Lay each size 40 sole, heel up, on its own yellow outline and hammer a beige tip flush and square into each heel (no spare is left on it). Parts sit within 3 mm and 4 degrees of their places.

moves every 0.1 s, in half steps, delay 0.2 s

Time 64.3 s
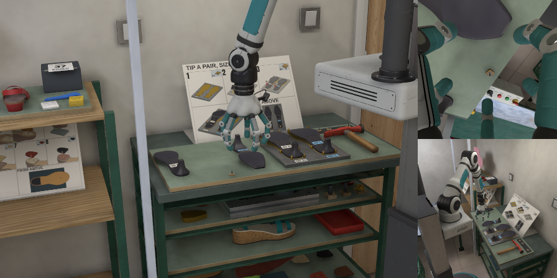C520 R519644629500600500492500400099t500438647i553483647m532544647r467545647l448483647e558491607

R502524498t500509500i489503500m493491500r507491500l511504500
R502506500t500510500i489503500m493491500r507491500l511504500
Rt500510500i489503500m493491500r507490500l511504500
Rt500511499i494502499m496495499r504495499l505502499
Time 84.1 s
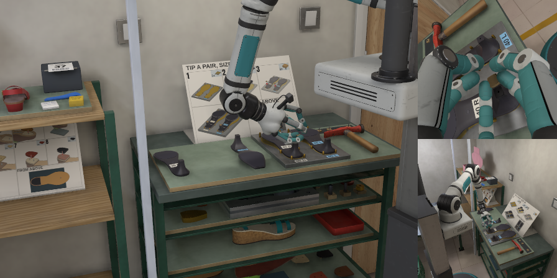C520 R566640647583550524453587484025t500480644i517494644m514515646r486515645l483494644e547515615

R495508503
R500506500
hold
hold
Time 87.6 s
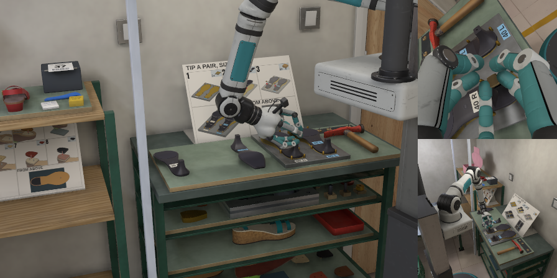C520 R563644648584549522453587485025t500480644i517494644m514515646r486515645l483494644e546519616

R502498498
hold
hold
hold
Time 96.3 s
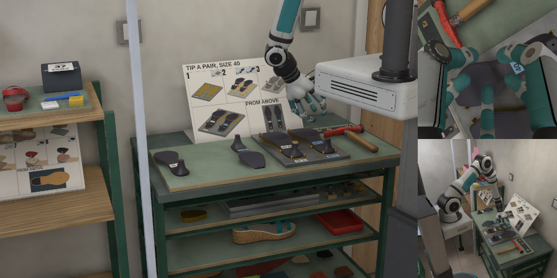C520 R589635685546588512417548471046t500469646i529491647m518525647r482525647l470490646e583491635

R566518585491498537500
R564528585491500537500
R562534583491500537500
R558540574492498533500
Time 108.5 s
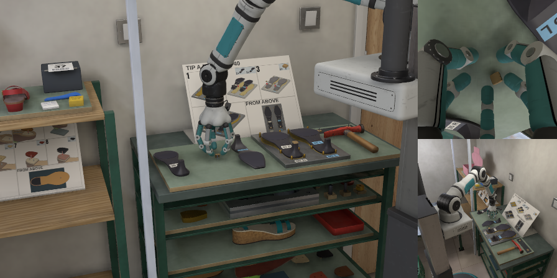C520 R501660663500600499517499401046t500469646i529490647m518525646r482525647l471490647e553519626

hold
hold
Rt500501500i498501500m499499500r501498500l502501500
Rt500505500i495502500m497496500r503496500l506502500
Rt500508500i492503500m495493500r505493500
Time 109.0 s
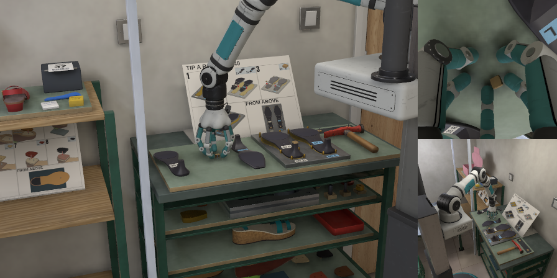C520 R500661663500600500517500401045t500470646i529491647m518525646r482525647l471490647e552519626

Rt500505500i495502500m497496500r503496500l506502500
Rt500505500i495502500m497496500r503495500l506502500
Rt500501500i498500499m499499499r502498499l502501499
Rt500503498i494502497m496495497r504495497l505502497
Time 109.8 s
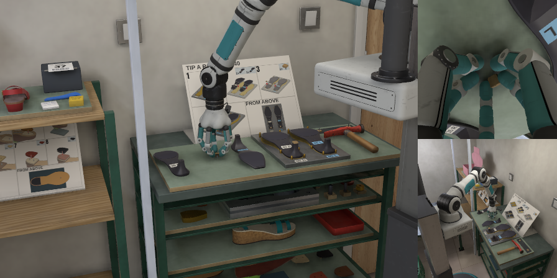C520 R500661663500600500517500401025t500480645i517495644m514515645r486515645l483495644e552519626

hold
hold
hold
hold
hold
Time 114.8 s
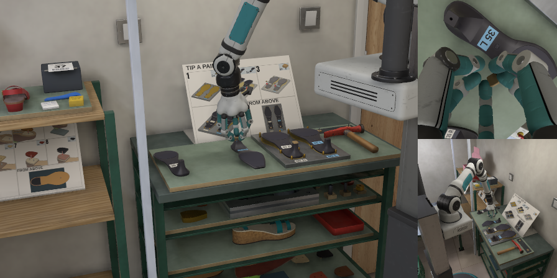C520 R525646661519596521485524404023t500481645i515495644m514514645r487514645l485495644e558500619

R608486487533544477500
R608484487533546476500
R610484488535546476500
R612486488535544476500
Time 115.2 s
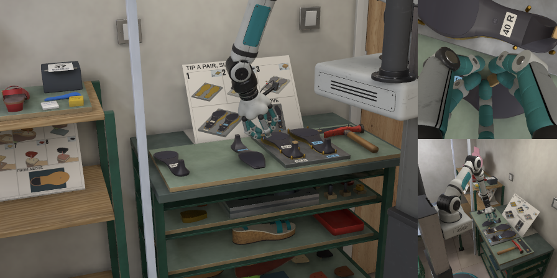C520 R545643659539587532465546418023t500481645i515495644m514514645r487514645l485495644e558497616

R612488488533544476500
R612486488533546477500
R612486490535546478500
R610486490533544477500
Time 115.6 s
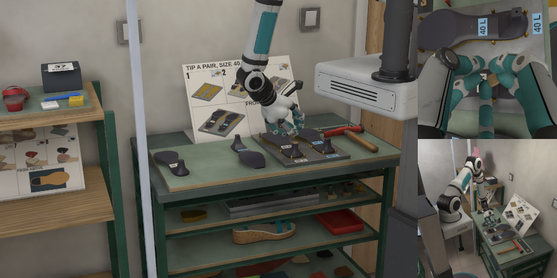C520 R569640657563570534451569447023t500481645i515495644m514514645r487514645l485495644e557499618

R601488490530542479500
R581498492526534482500
R550516495514520488500
R523520496507508495500
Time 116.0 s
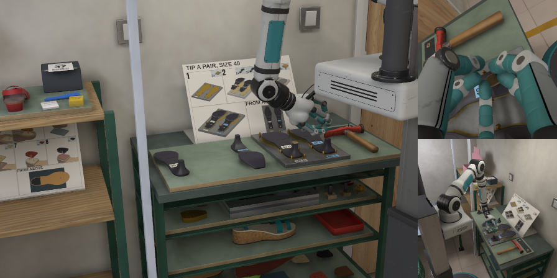C520 R590638655581553526451585479023t500481645i515495644m514514645r487514645l485495644e558505624

R509510498
hold
hold
R495504503498502500500
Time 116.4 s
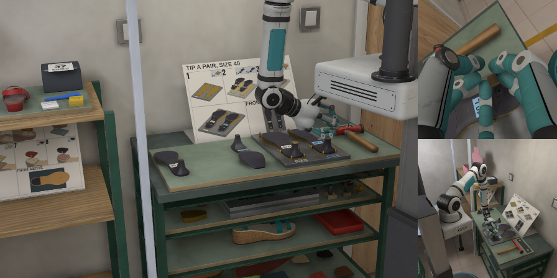C520 R593640655583550525452586484023t500481645i515495644m514514645r487514645l485495644e557509626

R488508508496506501500
R488510508
R495510505498502502500
R500506500
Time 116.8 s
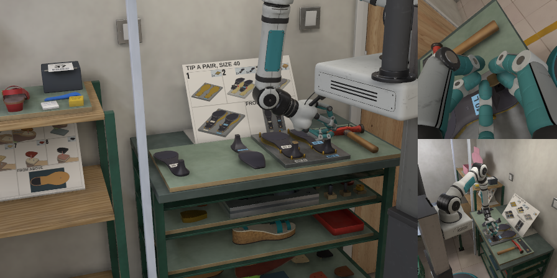C520 R591642656583551522452586483023t500481645i515495644m514514645r487514645l485495644e557511627

hold
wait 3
R500500500
hold
R502502498
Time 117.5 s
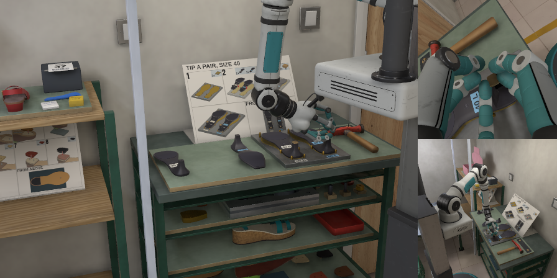C520 R590643656583551521451586483023t500481645i515495644m514514645r487514645l485495644e557512628

hold
R502502500
R502502500
R502504498
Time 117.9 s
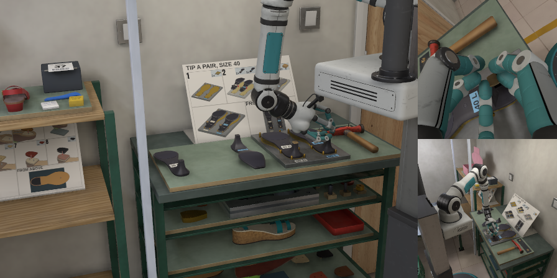C520 R590644656583551521451586483023t500481645i515495644m514514645r487514645l485495644e557512628

hold
R502502500
hold
hold
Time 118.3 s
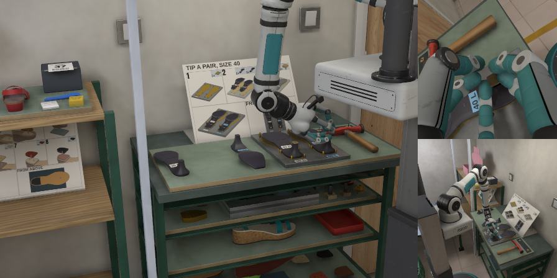C520 R590644656583551521452586483023t500481645i515495644m514514645r487514645l485495644e557513628

hold
R502502500
R502504502
hold
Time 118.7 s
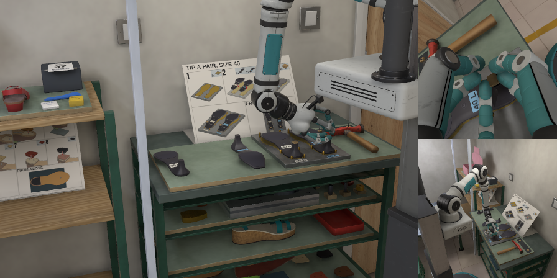C520 R590645656583551521451586483023t500481645i515495644m514514645r487514645l485495644e557514628

hold
hold
hold
hold
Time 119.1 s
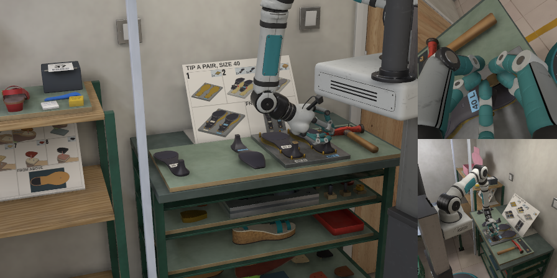C520 R590645657583551521451586483023t500481645i515495644m514514645r487514645l485495644e557514628

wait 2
R502502498t500499500i501499501m496501499r503500499l499499501
R502504498t500495501i506498502m499505500r500505500l494498502
Rt500490501i512496502m503509501r497509501l488496502
Rt500489501i513496502m504510501r496510501l488496502
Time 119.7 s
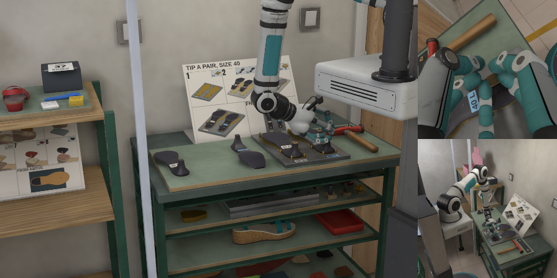C520 R590646656583551521451586483024t500481645i516495644m514514645r486514645l484495644e556515628

Rt500493501m504509501r496509501l491497501
R504496499m502504501r498504501
R504492499
R502490498
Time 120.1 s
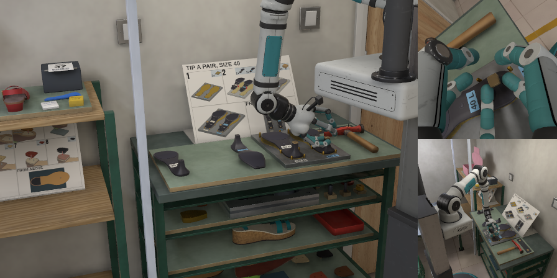C520 R590646656583551521451586483045t500470646i528491646m518525646r482525646l472491646e556514628

R502488500
R502484500
R502480500
R502478498
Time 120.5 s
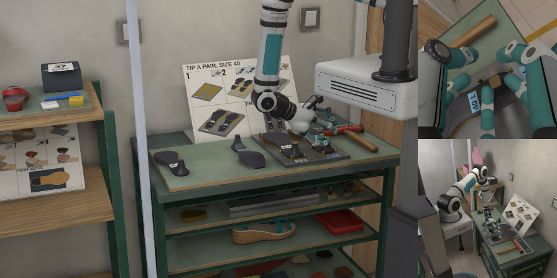C520 R590644656583551521451586483047t500469647i530491647m518525647r482525647l470490646e557512628

R504486499
hold
R502498500
hold
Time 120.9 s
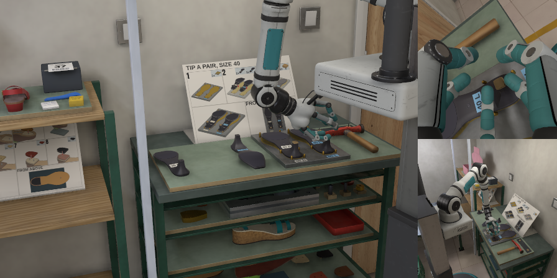C520 R590641656583551521451586483047t500469647i530491647m518525647r482525647l470490646e558510627

R502498498
hold
R504486501t500497500i503499500m502502500r498502500l497499500
R504462503502502502500t500493500i506498500m504505500r496505500l494498500
R508454512504514513500t500490500i509497500m506508500r494508500l491497500
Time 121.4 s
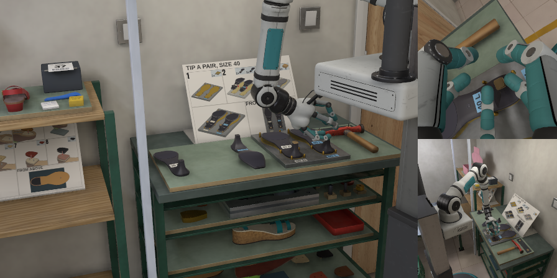C520 R590640656583551521451586483048t500468647i530490647m519526647r482526647l470490646e558509627

R517466528509532528500t500489500i511496500m506509500r493509500l490497500
R527486542515546539500m505507500l492498500
R530498548516552546500
R530504548516554548500l498499500
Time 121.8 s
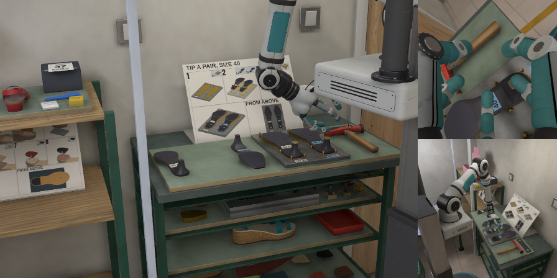C520 R593633661576565509435576500071t500456647i541487647m525535647r475535647l459487647e570497630

R530506548516552548500
R530506548518554546500
R530508548520556544500
R533510551523560541500
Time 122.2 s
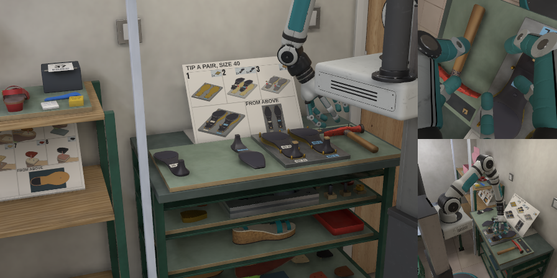C520 R598636672549587492421548538074t500455647i543486647m527537647r473536647l458486647e588489637

R535510555524564535500
R536512559526570527500
R538512562529574518500
R538514562529578509500
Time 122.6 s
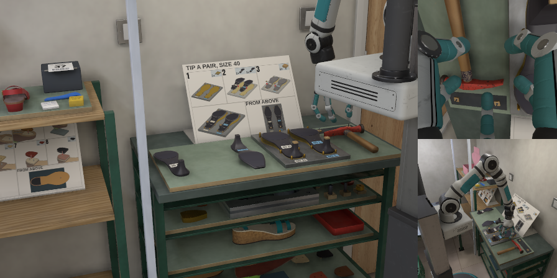C520 R604639684520598493441518578074t500455647i543486647m527537647r473536647l458486647e604488642

R535514563528580503500
R534514561525578498500
R530512558523574494500
R526510549520562493500
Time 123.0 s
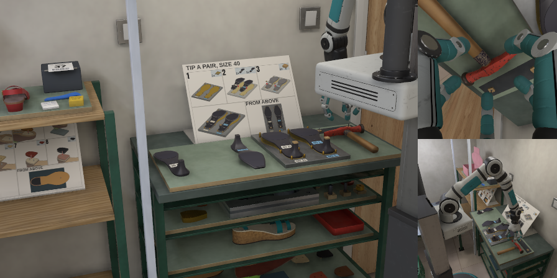C520 R612642700516599503502497600074t500455647i543486647m527537647r473536647l458486647e610492646

R518508534513546494500
R513504519509528498500
hold
hold
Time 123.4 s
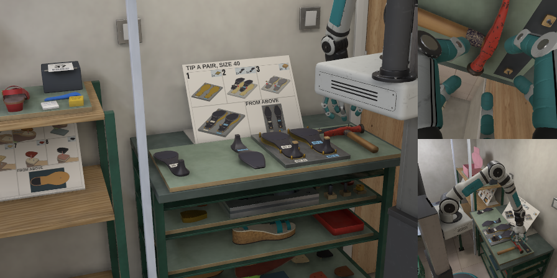C520 R616644707521598506531488594074t500455647i543486647m527537647r473536647l458486647e610496649

hold
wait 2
R500498498
R498498498
hold
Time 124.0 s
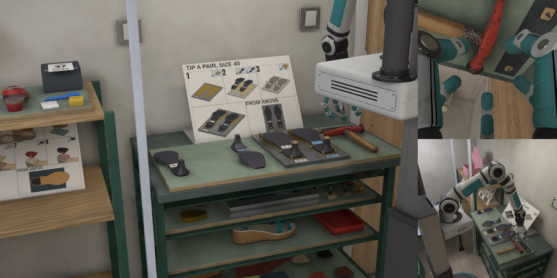C520 R616644707521598506531487594074t500455647i543486647m527537647r473536647l458486647e610496649

hold
hold
R500514498500502500500
R500532498
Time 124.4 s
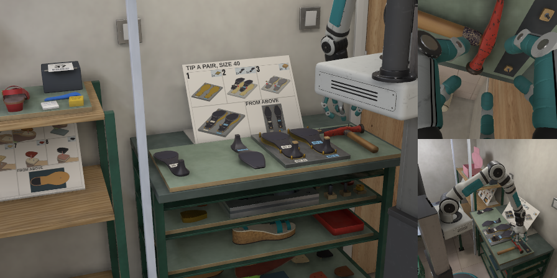C520 R615644707521598506531487594074t500455647i543486647m527537647r473536647l458486647e610496649

R500544498500502500500
R500544498
R500538498
R500530498
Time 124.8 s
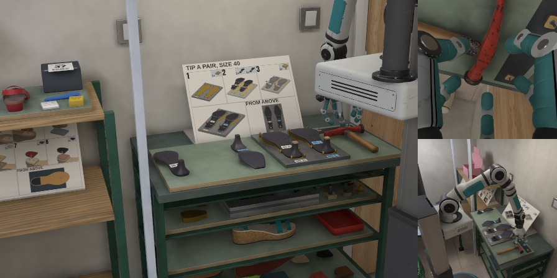C520 R615653706521598506532488594074t500455647i543486647m527537647r473536647l458486647e610503653

R500524498
R500520498
R502512498
hold
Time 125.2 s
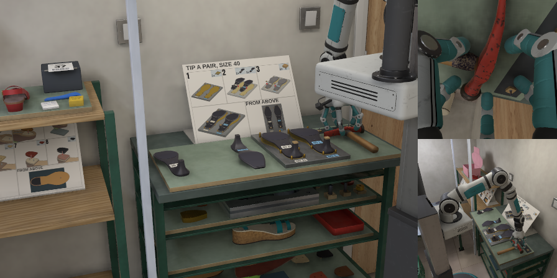C520 R615659706521598506532488594074t500455647i543486647m527537647r473536647l458486647e609507655

hold
R500498498
Rt500502500i499501500m498498500r502498500l502501500
R500500498t500505500i495502500m497495500r503496500l505502500
Rt500505500m497495500r503496500
R500500500t500505500i495501500m497495500r503496500l505502500
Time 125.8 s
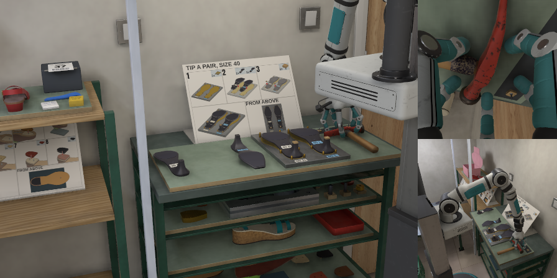C520 R615659706521598506532487594072t500456647i542486647m526536647r474535647l458486647e609508656

Rt500505500i495501500m496495500r503496500l505501500
Rt500505500i495502500m496495500r503496500l505501500
Rt500505500i496502500m496495500r503496500l505501500
Rt500505500i496502500m496495500r503496500l505502500
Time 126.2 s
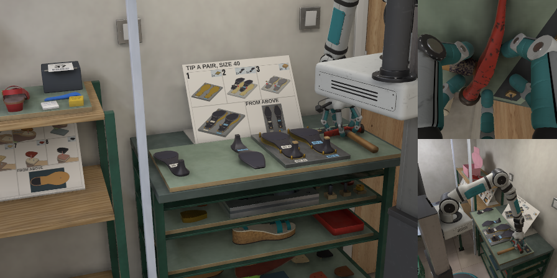C520 R615660707521598506532487594058t500463647i536488647m522529647r478530647l465488647e609508656

Rt500501500i495501500m496495500r503496500l505502500
Ri495501500m496495500r503496500l505502500
Ri495501500m496495500r503496500l505502500
R502500498i495502500m496495500r503495500l501500500
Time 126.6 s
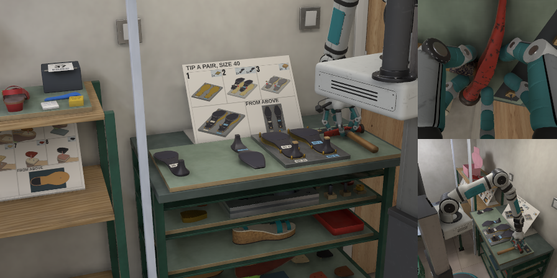C520 R615660706521598506532487594047t500466647i531490647m517524647r481525647l470490647e609508656

Ri495502500m496495500r504495500l499499500
Ri494502500m496494500r501499500
Ri494501499m496494499r500500499
Ri493501499m496494499
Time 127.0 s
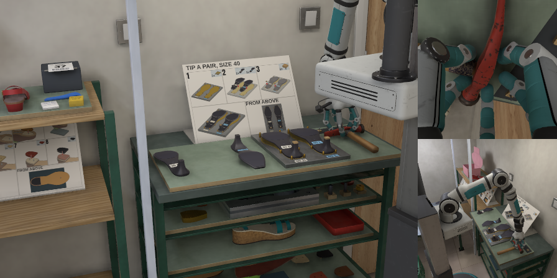C520 R615660707521598506532487594039t500465647i527492647m513518647r485521647l471491647e609508656

Ri493501499m496495499
Rm497495500
Ri494501500m497496500
Ri493501500m497495500
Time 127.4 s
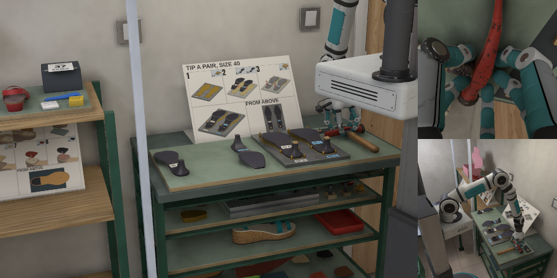C520 R615660707521598506532487594034t500466647i521494647m508511647r484522646l470491647e609508656

Ri493501499m496495500
Ri491501499m496494502
R500500498i491502498m497496501
Ri491502498m499499497
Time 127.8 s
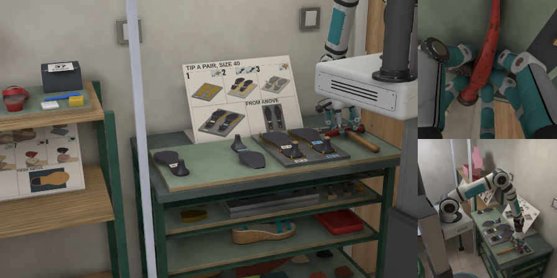C520 R615660707521598506532487594030t500466647i518496648m505507648r484522646l470490647e609508656

Ri491502498
Ri491501499
Ri490502500
Rt500508497i485503492m494489494r505492496l512504495
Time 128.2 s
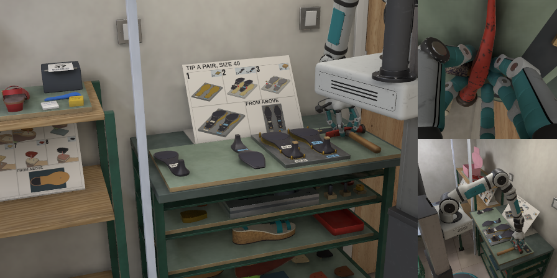C520 R615660707521598506532487594030t500466647i513498649m503506648r484522646l468489647e609508656

Rt500521490i470508474m484475480r516478485l529510484
Rt500532482i459511455m477465462r523469472l542514470
Rt500533480i459511453m478463456r519473473l545515466
Rt500531481i460510457m479464457r518475475l544517467
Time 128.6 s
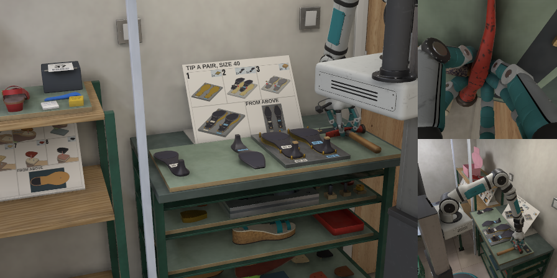C520 R615660706521598506532487594019t500469646i508500647m499505646r491512641l470489647e609509656

Rt500531482l543519467
hold
hold
hold
hold
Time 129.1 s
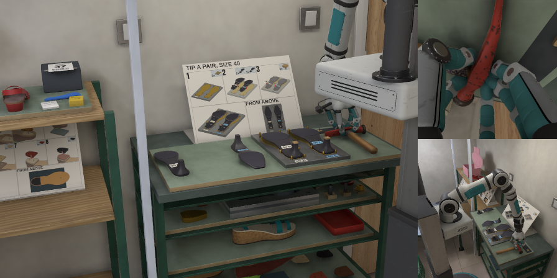C520 R615660706521598506532487594018t500470645i507501646m499505646r491512641l471488646e609509656

Rt500530482m480463457l542520467
R500496498
R500480498
R500460498
R500428498l542521467
R501406492499502504500
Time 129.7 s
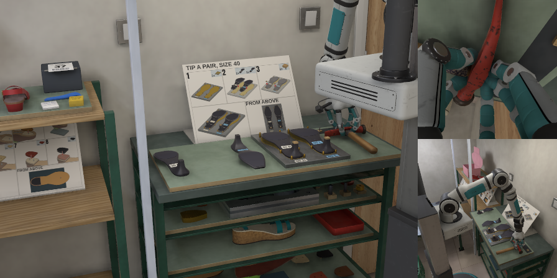C520 R615658707521598506532487594018t500470645i507501646m499505646r491512641l471488646e609505654

R495410481497504516500
R490430468497506530500m480462456l542522466
R484448463495508536500
R486462463495508538500
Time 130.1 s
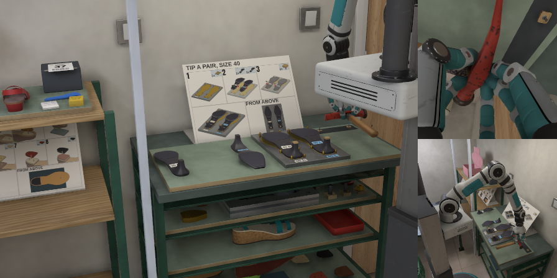C520 R614641704513599505535491593018t500470645i507501646m499505646r491512641l471488646e614491646

R484472463495508538500t500530483l541523467
R485474459495508540500
R484472456496510542500
R484470454496510546500
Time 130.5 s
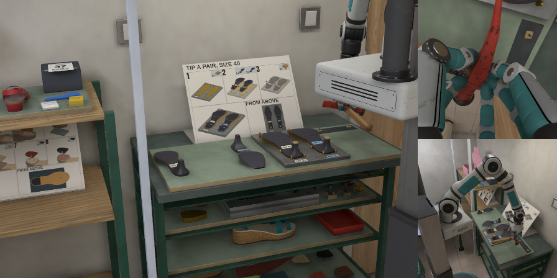C520 R610634696486599503541503591018t500470645i507501646m499505646r491512641l471489646e621484640

R482468452495510550500
R480468452495510550500
R479468449495510550500
R479470449495510550500
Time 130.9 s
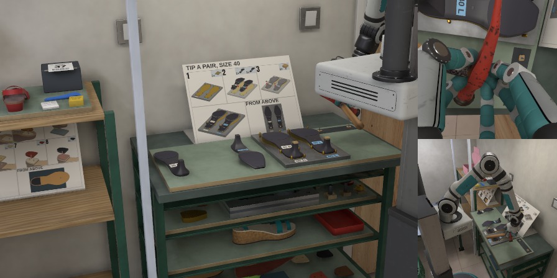C520 R605627686454589502544521587018t500470645i507501646m499505646r491512641l470489646e629481637

R479470449495510550500m481461455l541524467
R479470447495510552500
R479470447495510552500
R479472447495510550500
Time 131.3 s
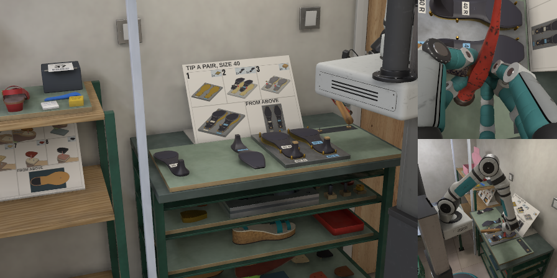C520 R599619675423563505539541583018t500470645i507501646m499505646r491512641l470489646e638484638

R477472449495510548500
R478478451495510548500
R480490456496510544500
R487510469497506530500
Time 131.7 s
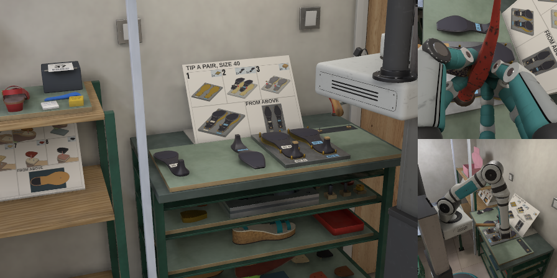C520 R594614665407537509529554579018t500470645i507501646m499505646r491512641l470489646e647492643

R495530483497502514500
R499528494m481460454l540524467
hold
R500500498
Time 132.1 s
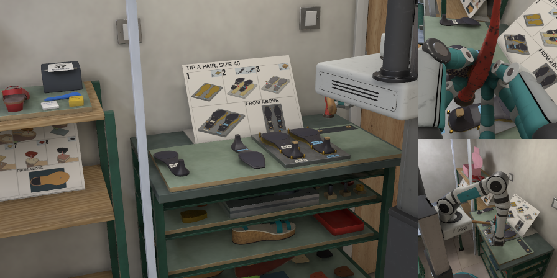C520 R592617660403519513522560577018t500470645i507501646m499505646r491512641l470489646e651504648

Rt499529483m481460453l540525467
hold
R498498498500500498500
R494498499503498494500
R494538499503498494500
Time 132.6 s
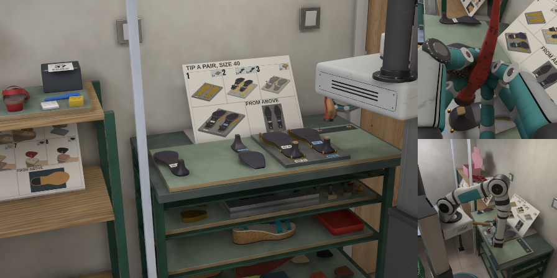C520 R592618660403520512522560577018t500470645i507501646m499505646r491512641l470490646e651504649

R496594497
R501592496t499529484
hold
R502466498t500531481m478464457l543516467
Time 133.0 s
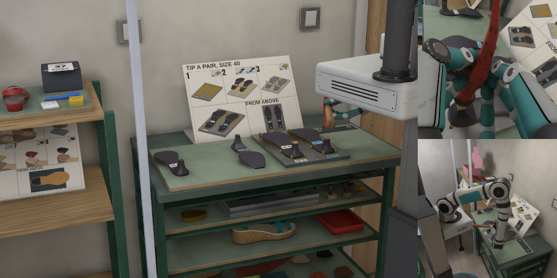C520 R591631660403522512523558578018t500470645i507501646m499505646r492512641l470490646e652517654

R498410500
R498448498
R499550496
R500582498
